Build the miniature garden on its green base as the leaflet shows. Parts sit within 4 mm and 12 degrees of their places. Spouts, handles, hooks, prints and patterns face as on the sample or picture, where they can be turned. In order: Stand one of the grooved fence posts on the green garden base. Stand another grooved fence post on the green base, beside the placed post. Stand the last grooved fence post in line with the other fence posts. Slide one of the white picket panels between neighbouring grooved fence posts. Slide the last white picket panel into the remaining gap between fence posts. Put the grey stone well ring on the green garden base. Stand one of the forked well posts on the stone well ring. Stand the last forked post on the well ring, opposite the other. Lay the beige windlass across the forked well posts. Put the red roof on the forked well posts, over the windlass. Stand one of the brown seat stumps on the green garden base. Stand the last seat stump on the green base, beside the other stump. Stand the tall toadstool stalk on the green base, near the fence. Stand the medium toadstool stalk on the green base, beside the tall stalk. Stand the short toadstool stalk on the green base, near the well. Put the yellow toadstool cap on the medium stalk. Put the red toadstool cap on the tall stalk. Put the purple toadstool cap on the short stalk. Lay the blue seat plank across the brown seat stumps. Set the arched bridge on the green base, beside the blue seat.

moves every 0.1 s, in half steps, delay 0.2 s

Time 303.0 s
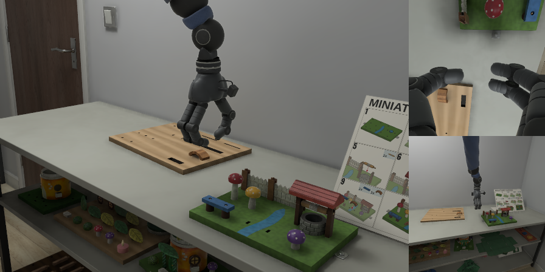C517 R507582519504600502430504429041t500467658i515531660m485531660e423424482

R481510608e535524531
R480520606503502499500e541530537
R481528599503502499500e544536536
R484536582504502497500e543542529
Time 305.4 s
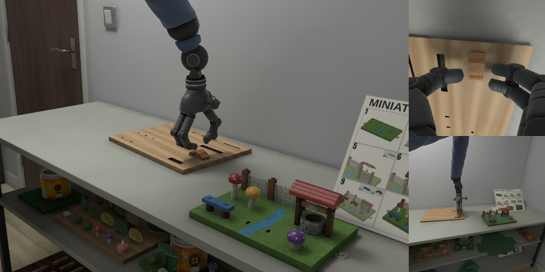C517 R500603561507600504428508431041t500467658i515531660m485531660e441440496

R497522498
R496512500
R496506500
hold
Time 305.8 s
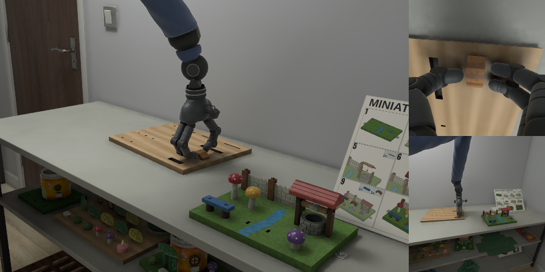C517 R500609561507600504428508431041t500467658i515531660m485531660e443444496

hold
Rt500507500i500496500m500496500
R498496499500502500500t500508500i500495500m500495500
hold
Rt500498500i500495500m500495500
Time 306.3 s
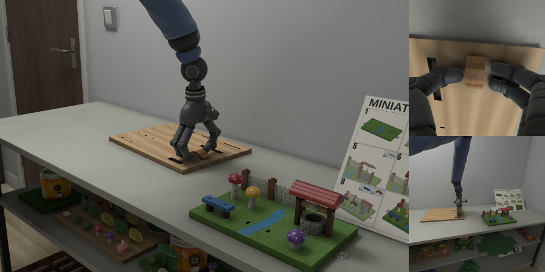C517 R500609561507600505428508431037t500470658i515530660m485530660e444445496

Rt500497500i500495500m500495500
Rm500495500
Ri500495500m500495500
Ri500496500m500495500
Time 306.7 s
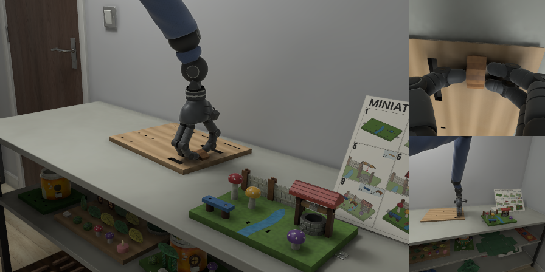C517 R500609561507600504427508432031t500471659i515524660m485524660e444445496

Ri500496500m500495500
Rt500502500i500501500m500501500
Rt500507498i500498499m500498499
Rt500511496i500495497m500495497
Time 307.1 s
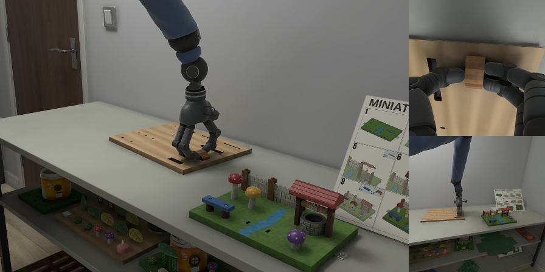C517 R500609561507600504427508432028t500470659i515520660m485520660e444445496

Rt500512495i500491496m500491496
R497490501
R497482501t500511496i500490496m500489496
R498476499
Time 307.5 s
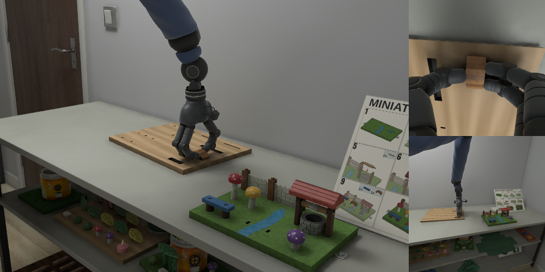C517 R500609561507600504427508432025t500473658i515521660m485521660e444444496

R498472499
R498474499m500490495e494490506
R497478498
R497486498
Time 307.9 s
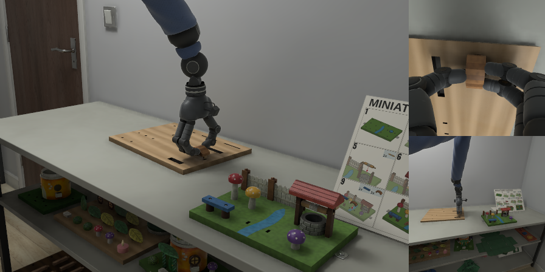C517 R501605561507600505427508432024t500473658i515520660m485520660e441441496

R498492499
hold
hold
R497480496
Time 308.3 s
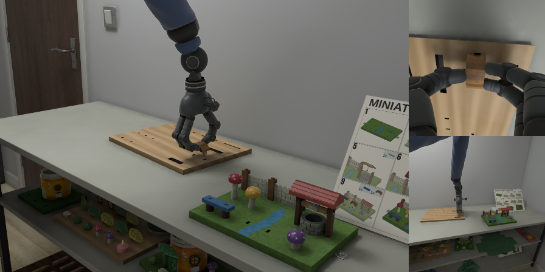C517 R500603561507600504427508432024t500473658i515520660m485520660e441440496

R500462491
R505448475
R511442456500498500500
R520444431
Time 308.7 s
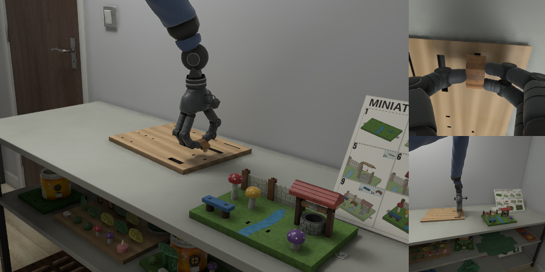C517 R501598560507600505427508432024t500473658i515520660m485520660e437436494

R528452410500498500500
R529464399497496501500
R531474396
R532480394497498501500
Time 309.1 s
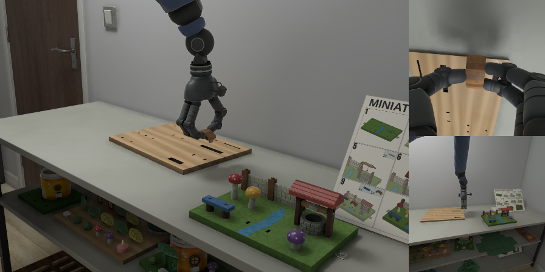C517 R506587544507600505428508431024t500473658i515520660m485520660e430429487

R530486393499498502500
R532490394500496500500
R530492393498496499500
R531494391e505510491
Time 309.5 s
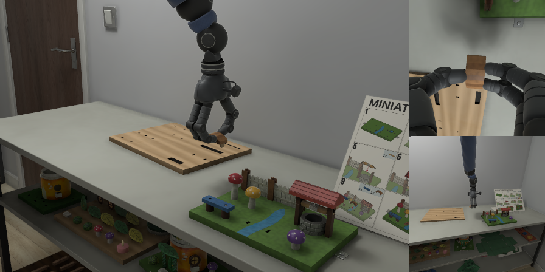C517 R513584521505600504430507429024t500473658i515520660m485520660e426428481

R533496392497498501500e509516491
R532500394
R530504393498498499500
R530508393498498499500
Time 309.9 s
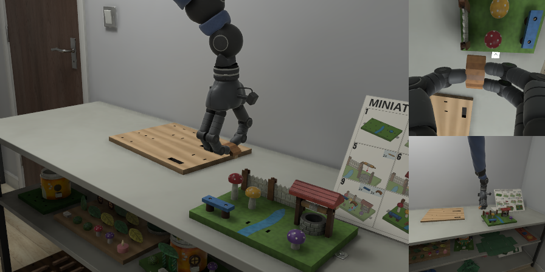C517 R521584497505600504431506428024t500473658i515520660m485520660e425429477

R530512393498498499500
R531520396498498499500
R528528401498498499500
R524534417498498499500
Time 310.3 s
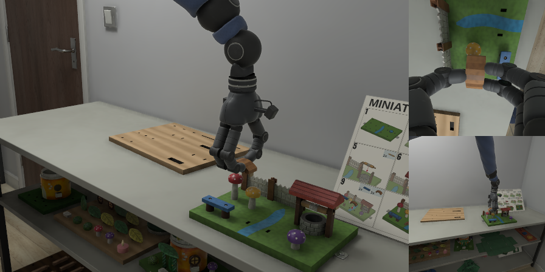C517 R528587474504600503432505427024t500473658i515520660m485520660e428436473

R517540436498498499500
R510540457
R505536475
R501524489
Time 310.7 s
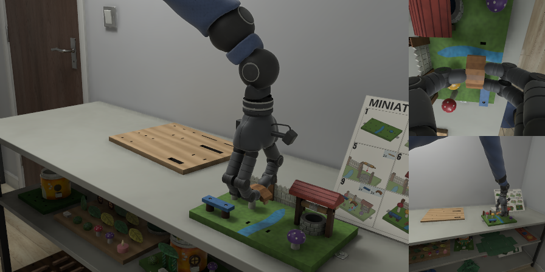C517 R533595458504600503433505426024t500473658i515520660m485520660e433445470

R497516496498500499500
R497506498
hold
hold
